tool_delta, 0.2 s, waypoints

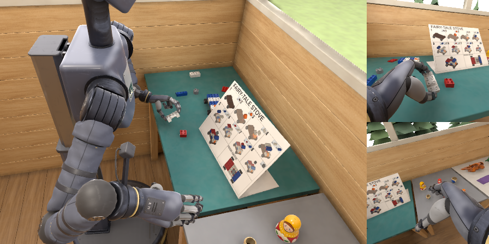R 12 580 384, 24 71 66, 94 0 -35, 96, tips 15 -12 123, 21 106 124, 4 106 125, -13 107 122, -28 104 102. L -13 885 1038, 53 65 -54, -85 41 -34, 57, tips 15 -12 125, 23 -85 125, 6 -85 125, -10 -42 56, -22 -42 51. Base. Camera 1723, 3 67 74, 100 -5 0

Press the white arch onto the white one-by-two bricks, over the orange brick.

R500500500t500500500 L476475476501511515485t503462490i500520498m500521495r500500500l501501501 B500500500
